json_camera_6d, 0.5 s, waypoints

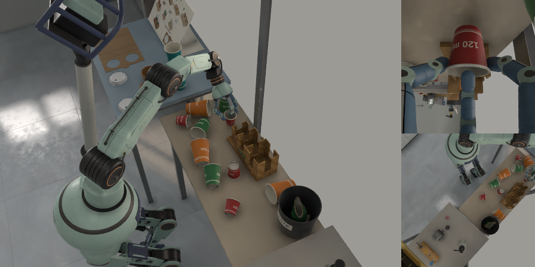R 135 -82 1803, 39 90 20, 91 -34 -23, 34, tips 0 -36 147, 30 17 147, 5 -3 135. Base. Camera 1437, -6 -63 -77
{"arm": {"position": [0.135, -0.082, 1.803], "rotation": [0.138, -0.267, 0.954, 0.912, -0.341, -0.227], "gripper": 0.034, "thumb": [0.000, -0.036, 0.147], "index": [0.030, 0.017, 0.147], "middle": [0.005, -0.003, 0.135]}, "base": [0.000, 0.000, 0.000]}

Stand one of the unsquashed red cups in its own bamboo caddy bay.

{"arm": {"position": [0.164, -0.098, 1.695], "rotation": [0.156, -0.257, 0.954, 0.913, -0.332, -0.239], "gripper": 0.020, "thumb": [0.000, -0.031, 0.146], "index": [0.025, 0.010, 0.145], "middle": [0.005, -0.002, 0.135]}, "base": [0.000, 0.000, 0.000]}
